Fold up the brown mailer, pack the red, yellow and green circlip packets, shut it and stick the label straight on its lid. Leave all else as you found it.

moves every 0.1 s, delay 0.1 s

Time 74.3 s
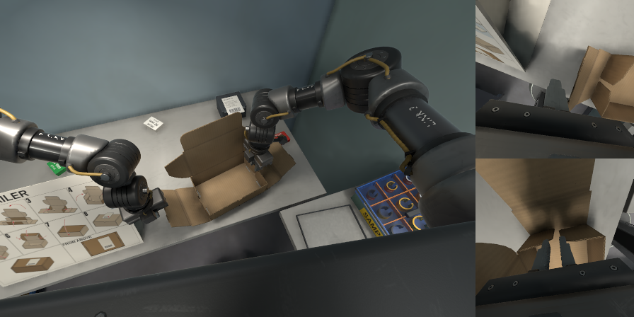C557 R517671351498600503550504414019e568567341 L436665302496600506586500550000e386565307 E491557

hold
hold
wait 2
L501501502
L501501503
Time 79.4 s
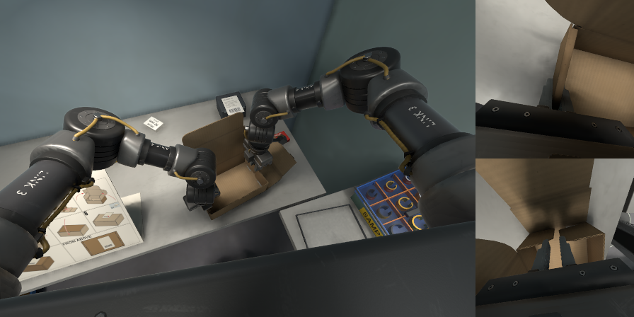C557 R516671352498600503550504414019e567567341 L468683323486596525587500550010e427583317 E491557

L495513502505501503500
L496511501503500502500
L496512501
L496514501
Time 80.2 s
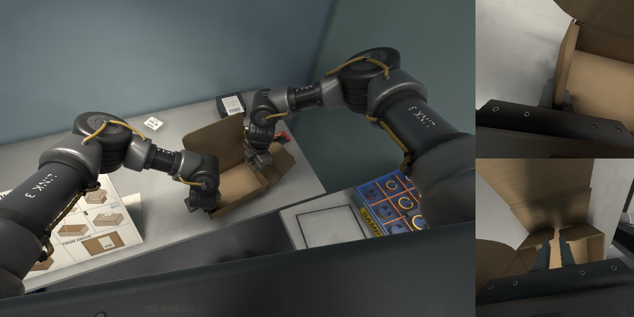C557 R516671352498600503550504414019e567567341 L468685323483594529587500550010e430585316 E491557

hold
hold
R506485501497492498481 L496509502
R511464504497483498500e508466505 L496505501
R519459511499474499500e518458504
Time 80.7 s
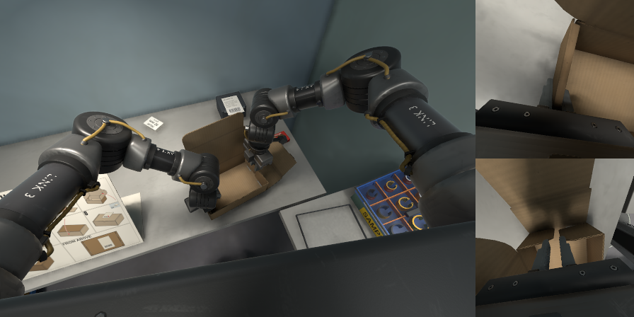C557 R517669351499600502553502415021e568565341 L468685323484594529587500550009e430585316 E491557

R527469513502468500500
R531478515503465500500
R532483516504464500500 L496504502
R531490517503464500500
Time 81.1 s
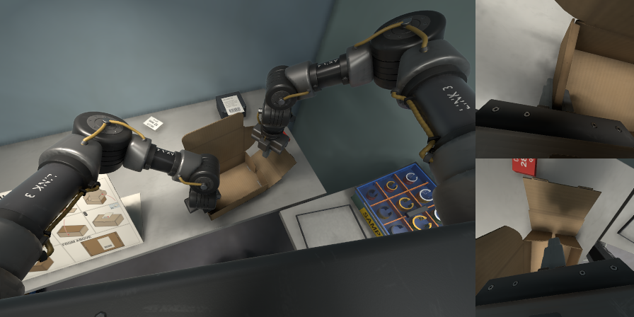C557 R527655355499600503583503444000e577551342 L468685322484594529587500550009e430585315 E491557

R529496516502464500500
R526501515502465499500e522499495
R524505515502464498500e518504496
R523509514501464498500e516510496
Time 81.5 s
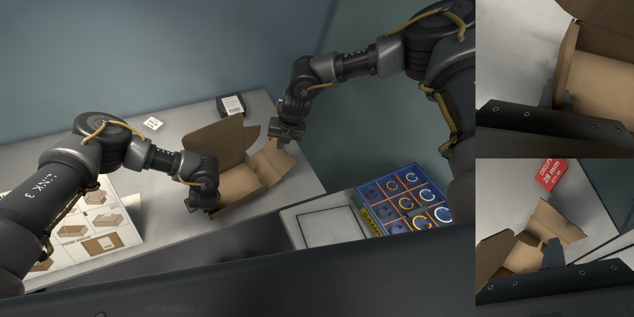C557 R539652362496600506599504491000e587547339 L467685322484594529587500550009e430585315 E491557

R522511514501465498500e513509496
R519517512501469498500e510514496
R517523511501475498500e508520496
R513533508501485499500e503525497
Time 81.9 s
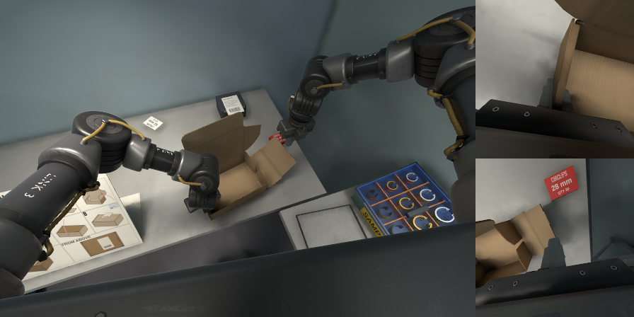C557 R548656367496600506593501538000e593550338 L467685322483594529587500550009e430585315 E491557

R508538506
R504532503
R501518502
R501507501
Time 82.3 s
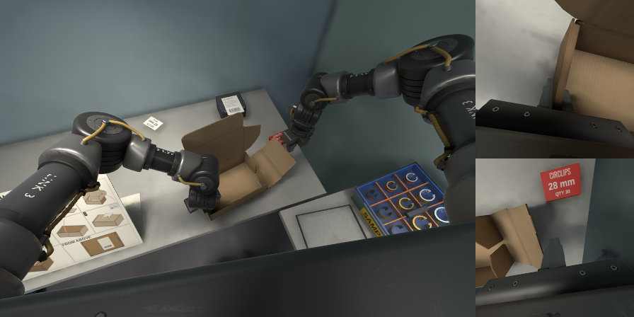C557 R552670369496600506587500550000e592560337 L467685322483594529587500550009e429585315 E491557

hold
R500501500
hold
hold
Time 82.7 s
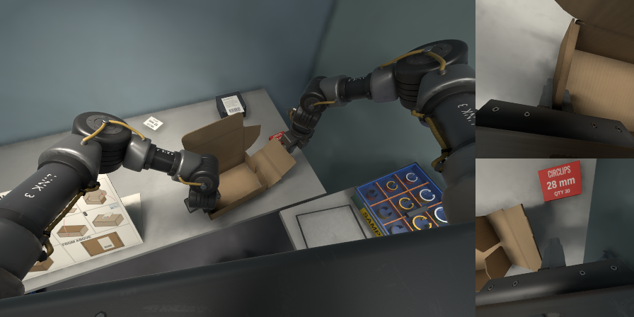C557 R552672369496600506587500549000e592562337 L467685322483594529587500550009e430585315 E491557

hold
hold
R499500500
hold
R499500500
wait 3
R487492495499499502500
R475484489499498504500
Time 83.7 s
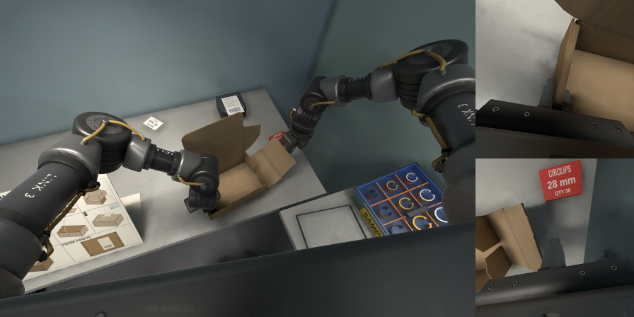C557 R552671369496600506587500549000e592562337 L467685322483594529587500550009e430585315 E491557

R471479487499498505500
R475481487498499505518
R476489486497499509500 L497504501503501502500
R474496486496498514536
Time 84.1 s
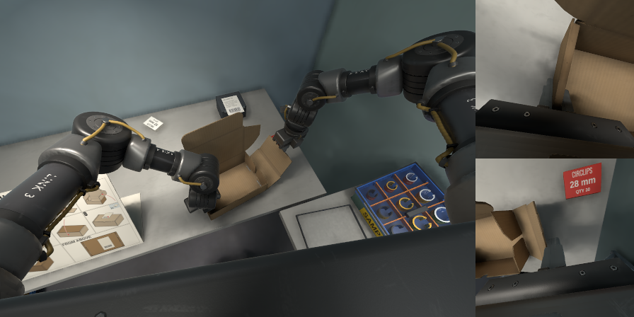C557 R542663364489599504586508551000e592558338 L467685322483594528586500550009e430585315 E491557

R473501485495498517500
R473503485495498518540
R470507484495497519527
R474506488496497518525
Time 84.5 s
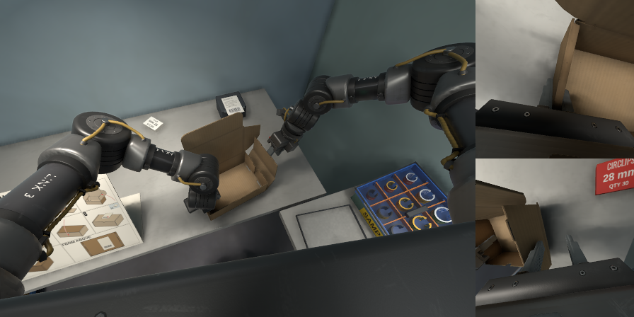C557 R531663358466594497580530552050e598561335 L467685322483594529587500550009e429585315 E491557

R476506489496497515500e504515495
R476506489497498511492
R476507487499499505500
R476507487502500499483
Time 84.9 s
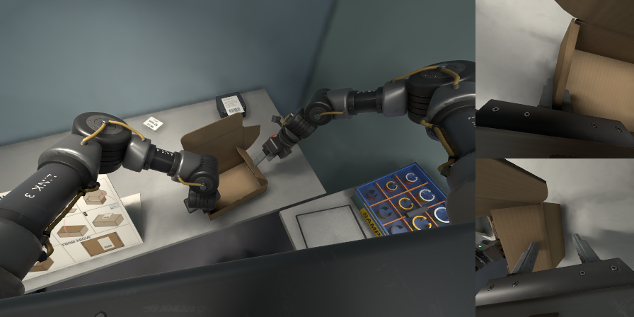C557 R521666353450586492571546553063e600568333 L467685322483594529587500550009e429585315 E491557

R479509487504502493500
R482510489506503489506 L497504502
R489516492506502489500
R496521497506502489500
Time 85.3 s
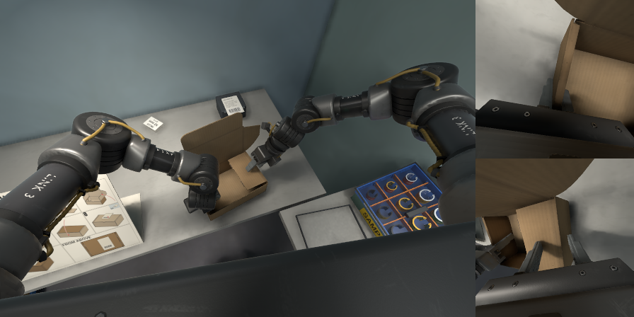C557 R514669349458591498576536554050e594571335 L467685322483594528587500550009e429585315 E491557

R503525500507503487494
R505525501509504485486
R505524501510504483500
R506522502510504482488
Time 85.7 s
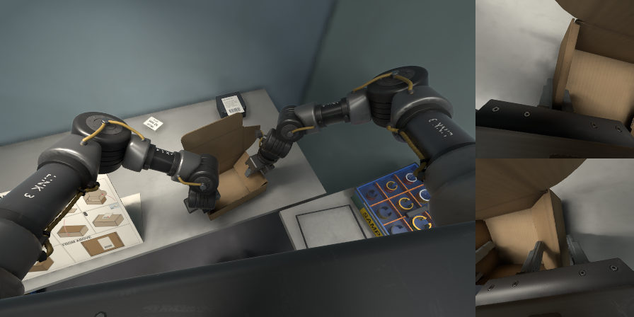C557 R515678348475596509583517553042e584574337 L467685322483594529587500550009e429585315 E491557

R505517503510504483500
R504511503509504484496
R504506503507503487500
R506505504505502490490
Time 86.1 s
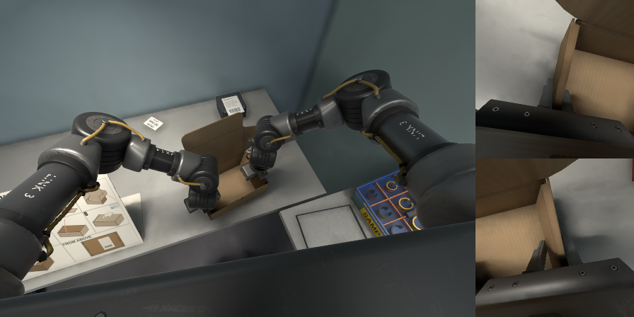C557 R516683349496598522587493549034e569577338 L467685322484594529587500550009e430585315 E491557

R505504504504501493490
R505503504503501494490
R504502503503501495490
R503502503502501496490
